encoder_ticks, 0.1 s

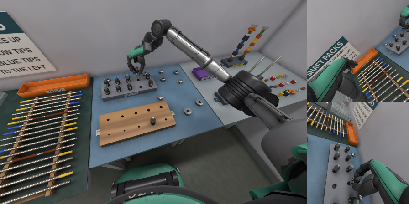R joints 77 26 -55 81 74 -72 -18, 604 -26 88, 0 0 -100, 47 88 0, 16, tips 15 32 124, 23 63 125, 6 63 125, -10 40 58, -21 40 53. L joints 18 66 35 127 75 -104 22, 408 385 247, 0 0 -100, -100 0 0, 96, tips 15 12 123, 21 -106 124, 4 -106 125, -13 -107 122, -28 -104 102. Torso joints 185. Camera 165 -15 420, 57 -14 -81, -18 -98 4
2919,2342,1418,2971,2891,1225,1847,16,15,32,124,23,63,125,6,63,125,-10,40,58,-21,40,53,2250,2803,2451,3496,2903,865,2303,96,15,12,123,21,-106,124,4,-106,125,-13,-107,122,-28,-104,102,185

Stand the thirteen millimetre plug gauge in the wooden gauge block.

2930,2390,1432,3074,2910,1190,1912,1,16,42,122,22,57,124,6,58,123,-10,41,57,-21,41,52,2250,2802,2452,3498,2903,864,2304,96,15,12,123,21,-106,124,4,-106,125,-13,-107,122,-28,-104,102,186
